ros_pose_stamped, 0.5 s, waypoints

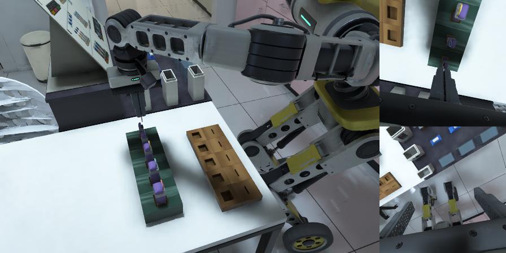R 388 -111 331, 0 0 -100, 0 -100 0, 110. L 556 200 121, -1 0 -100, 96 30 -1, 1. Base. Camera 440 732 541, -1 -75 -67, -100 2 -1
right_pose: {position: {x: 0.3881, y: -0.1108, z: 0.3309}, orientation: {x: -1.000, y: 0.001, z: 0.000, w: 0.000}}
right_gripper: {position: 0.1100}
left_pose: {position: {x: 0.5558, y: 0.2005, z: 0.1213}, orientation: {x: -0.593, y: -0.805, z: 0.004, w: 0.002}}
left_gripper: {position: 0.0009}
base: {forward: 0.0000, left: 0.0000, turn_left: 0.000}

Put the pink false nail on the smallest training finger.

right_pose: {position: {x: 0.3879, y: -0.1107, z: 0.3310}, orientation: {x: -1.000, y: 0.001, z: 0.000, w: 0.000}}
left_pose: {position: {x: 0.5576, y: 0.2014, z: 0.1204}, orientation: {x: -0.592, y: -0.806, z: 0.000, w: 0.000}}
left_gripper: {position: 0.0000}
